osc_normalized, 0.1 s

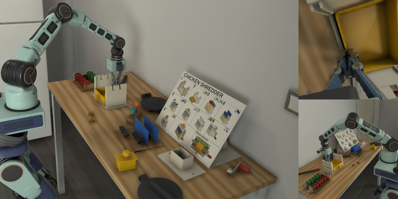R 576 195 52, -1 -1 -100, -100 1 1, 2. Base. Camera -181 -1383 827, 48 77 -43, 86 -50 7

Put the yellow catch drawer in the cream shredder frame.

[0.019, 0.003, -0.009, 0.000, 0.000, 0.000, 1.00, 0.000, 0.000, 0.000]
